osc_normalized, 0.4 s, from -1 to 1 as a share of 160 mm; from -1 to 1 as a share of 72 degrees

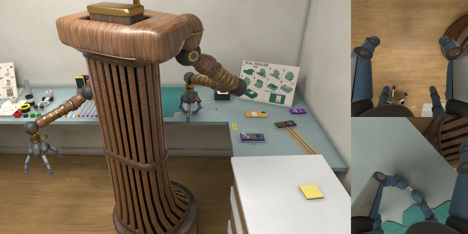R 515 11 784, 0 0 -100, -41 91 0, 23, tips 0 -21 163, 146 0 157, 0 22 163, -146 0 157. L -333 622 662, 0 0 -100, 96 -27 0, 195, tips 0 110 179, 110 0 179, 0 -110 179, -110 0 179. Base. Camera -1053 -931 1866, 70 48 -52, 54 -84 -4

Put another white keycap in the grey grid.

[0.000, 0.000, 0.000, 0.000, 0.000, 0.000, 0.89, 0.000, 0.044, 0.001, 0.000, 0.000, 0.000, 0.000, -0.047, -0.002, 0.000, 0.000, 0.000, 0.000, 0.000, 0.000, 0.000, 0.000, 0.000, -1.00, 0.000, 0.000, 0.000, 0.000, 0.000, 0.000, 0.000, 0.000, 0.000, 0.000, 0.000, 0.000, 0.000, 0.000, 0.000]
